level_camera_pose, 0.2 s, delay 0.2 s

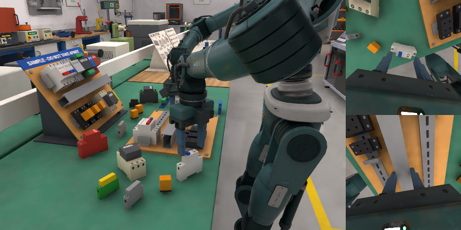R 24 357 921, 0 100 1, -97 0 24, 36. L 48 329 605, 1 100 0, 77 0 63, 58. Base. Camera 420, 0 37 93, 100 0 0
R506589480500600501403500524036 L512582401501600500577500563058 B500500500

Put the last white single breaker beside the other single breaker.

R506593480500600501403499524026 L512590401500600500577500563035
